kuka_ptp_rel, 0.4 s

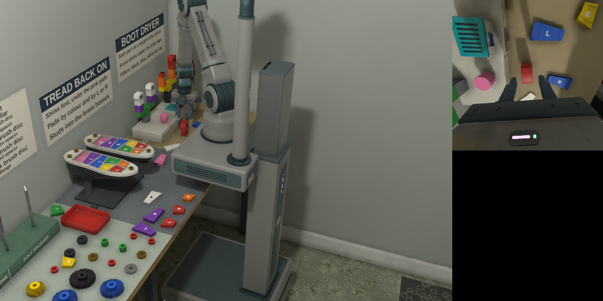R joints 36 34 -5 131 11 15 29, 346 -237 99, 0 0 -100, -98 -17 0, 46. Torso joints 588. Base. Camera -612 1588 1174, 32 -79 -52, -92 -39 3

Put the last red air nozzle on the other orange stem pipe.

PTP_REL {A1 1.40, A2 6.03, A3 1.93, A4 -0.91, A5 0.93, A6 -5.22, A7 -0.75}
GRIP(37.0)
